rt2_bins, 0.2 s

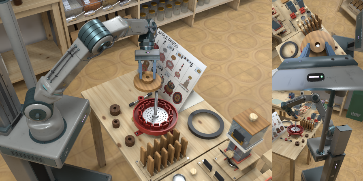R 442 290 1088, 19 -64 -75, -96 -29 0, 50. Base. Camera 647 -653 1936, -19 69 -70, 97 26 0

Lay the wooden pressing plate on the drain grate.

0 155 118 125 128 128 128 163 128 128 128
